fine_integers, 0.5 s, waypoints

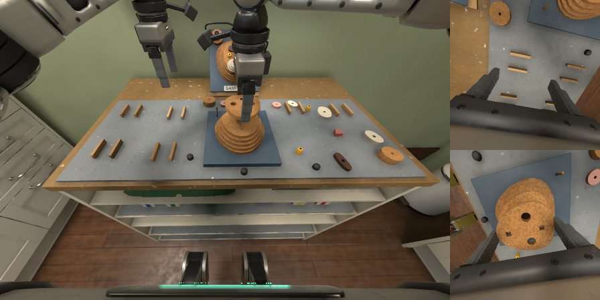R 454 -46 134, 0 -1 -100, 100 3 0, 98. L 560 160 160, 0 0 -100, -100 0 0, 90. Base. Head 0 50. Camera 117 0 351, 64 0 -77, 0 -100 0
45378,-4554,13421,21836,22463,-83,9822,55991,16034,16033,22189,-22207,3,8965,0,0,0,13,8723

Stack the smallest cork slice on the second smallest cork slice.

45337,-4472,10905,21845,22456,-94,8852,55993,16038,16029,22189,-22205,3,8965,3,3,4,11,8721
